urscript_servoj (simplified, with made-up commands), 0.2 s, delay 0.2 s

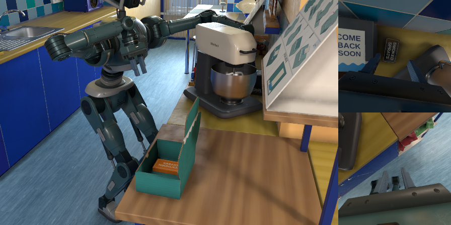R joints 121 66 -89 141 -80 93 -105, 330 -218 182, 37 0 -93, 1 -100 0, 35. L joints 108 37 -111 67 101 -72 43, 633 283 108, 28 -2 -96, 26 -96 10, 74. Torso joints 329. Base. Camera 1268 -1295 658, -53 73 -42, 81 59 1
right: servoj([2.1203, 1.1486, -1.5455, 2.4617, -1.3886, 1.6258, -1.8288])
right: rq_move(173)
left: servoj([1.8870, 0.6527, -1.9379, 1.1634, 1.7547, -1.2534, 0.7574])
left: rq_move(84)
set_torso([0.329])
set_base([0.000, 0.000, 0.0000])

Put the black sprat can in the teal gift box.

right: servoj([2.1186, 1.1496, -1.5466, 2.4636, -1.3905, 1.6241, -1.8281])
left: servoj([1.8364, 0.5271, -1.9895, 0.9814, 1.7961, -1.3169, 0.6986])
set_base([0.000, 0.000, 0.0002])
